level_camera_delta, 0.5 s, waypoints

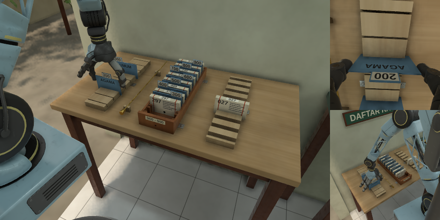R -263 537 852, 0 100 0, -91 0 40, 125, tips 0 -75 176, 30 124 157, 0 73 178, -30 124 157. Base. Camera 613, -1 64 77, 100 2 0

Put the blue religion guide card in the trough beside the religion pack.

R499500500500500500482t500504501i500487510m500492501r500489509 B500500500
